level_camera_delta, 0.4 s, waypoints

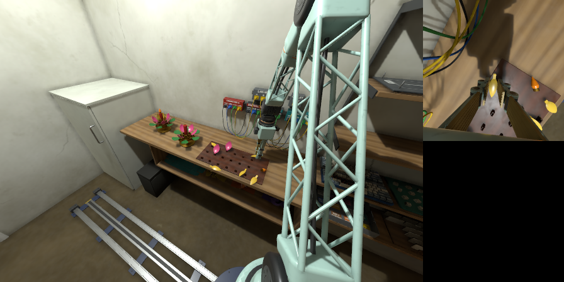R 318 646 715, 0 100 0, -8 0 -100, 24. Base. Head -20 37. Camera 682, 0 60 80, 100 0 0

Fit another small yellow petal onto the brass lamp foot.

R463454514500499500498 B500500500
